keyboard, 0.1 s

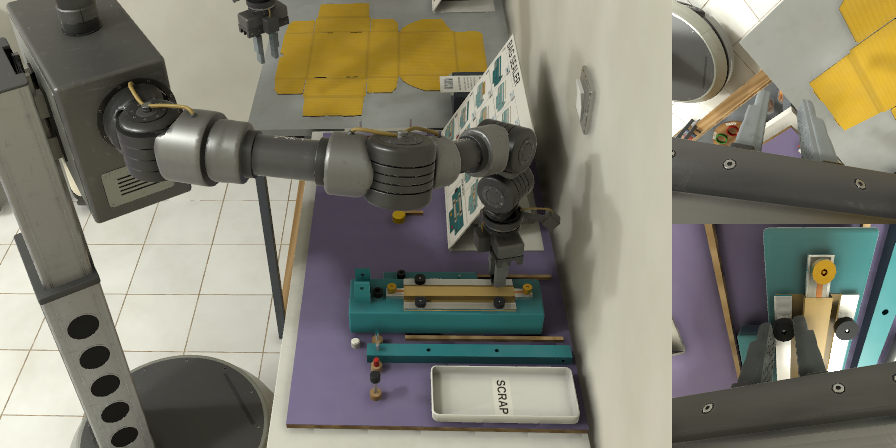R 236 1077 1090, 1 100 0, 16 0 -99, 20. L -220 988 1785, 0 100 0, 82 0 58, 28. Base. Camera 1973, -4 65 76, 100 6 0

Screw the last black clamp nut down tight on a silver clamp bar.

R> e11 x20
